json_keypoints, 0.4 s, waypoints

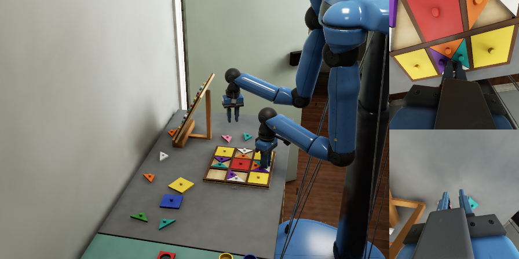R 431 -291 865, 0 0 -100, -97 -23 0, 25. L 290 50 830, 0 0 -100, -57 -82 0, 10. Base. Camera 408 1610 1858, 10 -87 -48, -100 -9 -4
{"right": {"points": [431.0, -290.5, 984.6, 453.1, -285.6, 864.6, 408.9, -296.1, 864.6]}, "left": {"points": [290.3, 50.0, 950.3, 281.7, 37.9, 830.3, 298.9, 63.0, 830.4]}, "base": [0.0, 0.0, 0.000]}

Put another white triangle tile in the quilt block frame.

{"right": {"points": [431.2, -290.4, 984.5, 453.3, -285.7, 864.4, 409.1, -296.2, 864.5]}, "left": {"points": [290.6, 49.9, 950.1, 277.5, 31.7, 830.0, 303.2, 69.2, 830.1]}, "base": [0.0, 0.1, 0.000]}
